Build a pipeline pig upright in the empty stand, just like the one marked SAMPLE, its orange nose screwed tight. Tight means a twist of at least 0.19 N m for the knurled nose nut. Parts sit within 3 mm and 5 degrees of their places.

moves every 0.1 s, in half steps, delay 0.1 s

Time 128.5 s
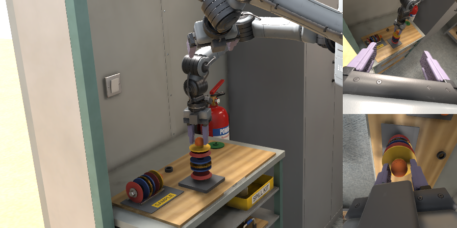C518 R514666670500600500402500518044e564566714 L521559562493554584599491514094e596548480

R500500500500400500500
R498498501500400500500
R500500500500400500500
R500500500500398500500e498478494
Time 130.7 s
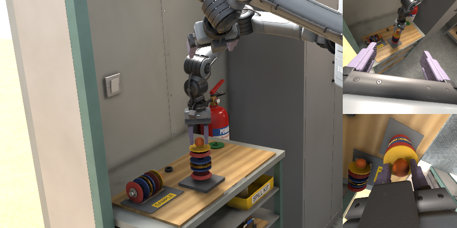C518 R514666670500600500600500496044e563561712 L521559562493554584599491514094e596548480

hold
hold
R500500500500500500493
R500500500500500500493
R500500500500500500493
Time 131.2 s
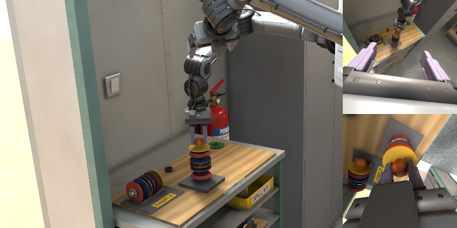C518 R514666670500600500600500496034e563561712 L521559562493554584599491514094e596548480

hold
R500500500500520500500
R500500500500560500500
R500500500500590500500
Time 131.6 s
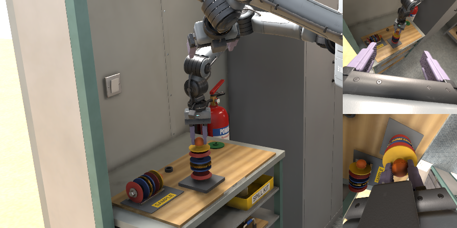C518 R514666670500600500599500483033e564562713 L521559562493554584599491514094e596548480

R500500500500598500500
R500500500500600500500
R498500501500600500500
R497500499498600501500
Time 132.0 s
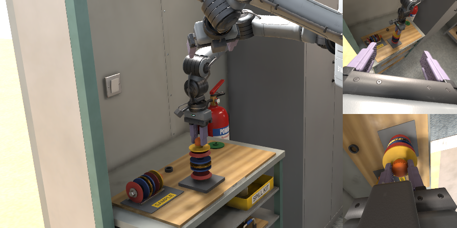C518 R514666670500600501561500420033e564566714 L521559562493554584599491514094e596548480

R499500498498600501500
R500500500500600500500e502512506
R499500498500600500500
R499500498498600501500
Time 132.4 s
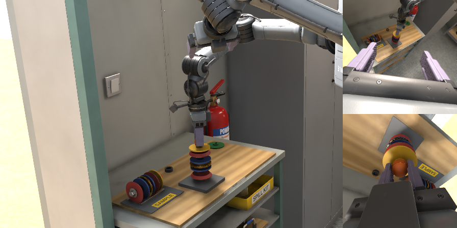C518 R514667670500600501489501401033e565570715 L521559562493554584599491514094e596548480

R498500501498600501500e502508506
R498500501498600501500e501494502
R499500498501600502500
R499500498501600502500e501504502
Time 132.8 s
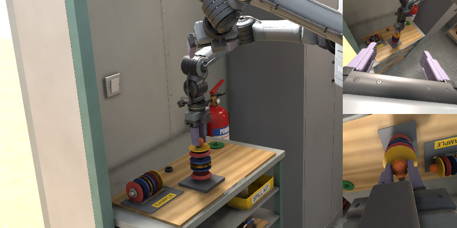C518 R514667670501600500423501436033e565571715 L521559562493554584599491514094e596548480

R497500499499600503500e501496504
R498500501499600503500
R498500501499600503500e503506503 Le500502500
R498500501501600502500e500494500
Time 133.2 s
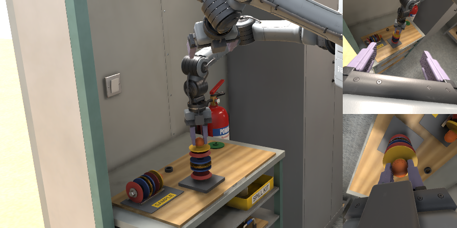C518 R515667670501600500400500508033e565571715 L521559562493554584599491514094e596548480

R498500501501600502500
R498500501501600502500e503504503 Le500500500
R498500501501600502500e500494500
R498500501501592502500
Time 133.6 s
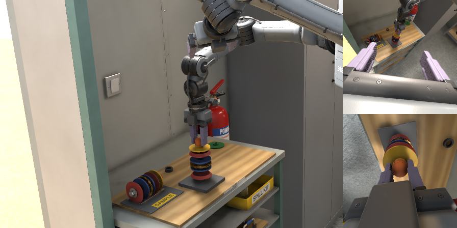C518 R515667670501600500434500575033e565570715 L521559562493554584599491514094e596548480

R498500501501578502500e501502502
R498500501501564502500
R498500501500552500500
R498500501500542500500
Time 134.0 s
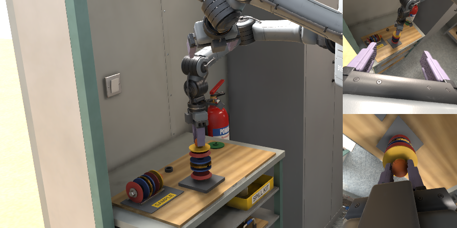C518 R514667670500600500483500599033e565572715 L521559562493554584599491515094e596548480

R501500502500534500500
R500500500500528500500
R500500500500524500500
R500500500500518500500
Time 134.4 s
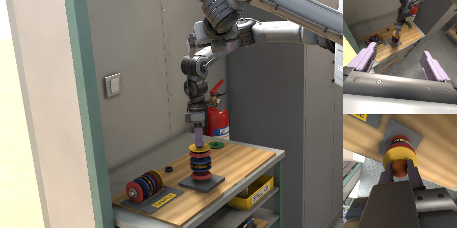C518 R514667670500600500507500600033e565573716 L521559562493554584599491514094e596548480

hold
hold
R500500500500502500532
hold
hold
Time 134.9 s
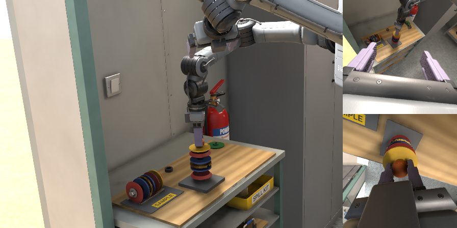C518 R514667670500600500512500599032e565573716 L521559562493554584599491514094e596548480

hold
hold
hold
R500496500
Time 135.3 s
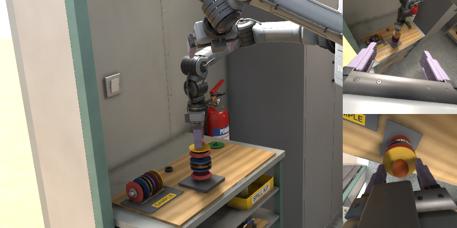C518 R514667670500600500513500599064e565573716 L521559562493554584599491514094e596548480

R500480500500500506500
R498464501501500516500
R508454499502500525500
R522454497502500531500
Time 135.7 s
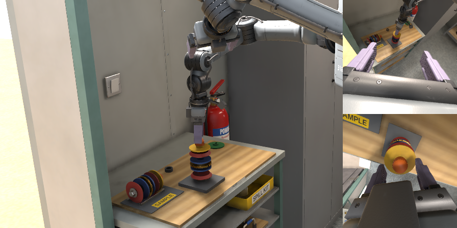C518 R515660670489599501513501599064e570571721 L521559562493554584599491514094e596548480

R542466499503500535500e551488553 Le501500502
R556478498501500535500e553492552
R562484496501500534500e553504546
R556486496502500531500e543508534
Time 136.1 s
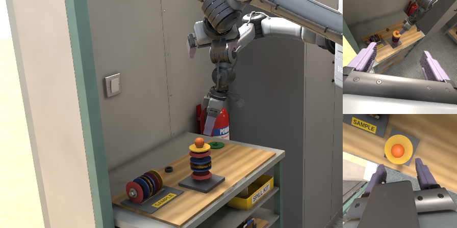C518 R526654670463593502512503599064e581569732 L521559562493554584599491514094e596548480

R543490496502498525500
R528492497499498517500
R516496499499500509500
hold
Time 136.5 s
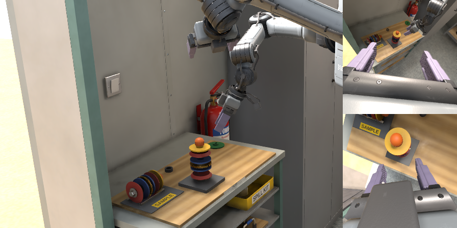C518 R533652669450587502511504599064e587571736 L521559562493554584599491514094e596547480

hold
hold
hold
R500500500
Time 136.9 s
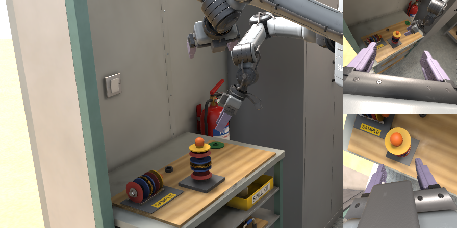C518 R533652669450587502511504599064e587571736 L521559562493554584599491514094e596547480

hold
hold
hold
hold
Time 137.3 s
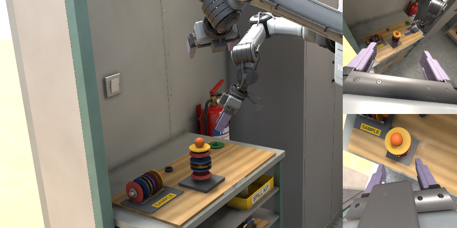C518 R533652669450587502511504599064e587571736 L521559562493554584599491514094e596547480

done
